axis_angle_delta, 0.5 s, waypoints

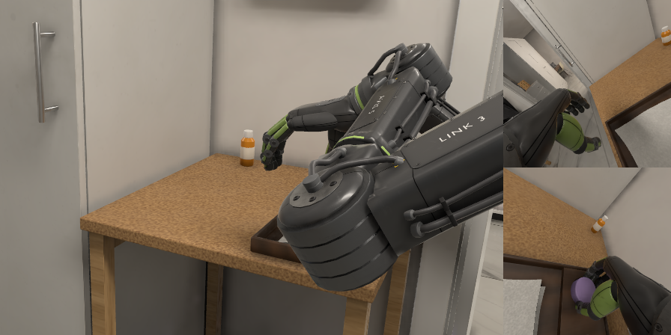R 449 -335 39, 0 0 -100, 89 -45 1, 45, tips 15 16 124, 21 76 125, 4 76 125, -12 69 122, -28 71 110. L 429 16 151, 28 -5 -96, -96 0 -28, 60, tips 15 -9 125, 21 -85 126, 4 -84 125, -12 -84 122, -28 -87 109. Base. Camera 174 774 389, 38 -88 -29, -91 -42 5

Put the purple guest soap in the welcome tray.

right position: 0.0 0.0 -0.2; gripper: 5.0; thumb: 0.0 -0.3 0.0; index: 0.0 0.4 0.0; middle: 0.0 0.3 0.0; ring: 0.0 0.4 0.0; little: 0.0 0.4 0.0
left position: 0.0 0.0 0.0; rotation: 0.18 0.98 0.11 0.1; thumb: 0.0 0.0 0.0; index: 0.0 -0.1 0.0; middle: 0.0 0.1 0.0; ring: 0.0 0.1 0.0; little: 0.0 0.0 0.0
base: 0.0 0.0 0.0
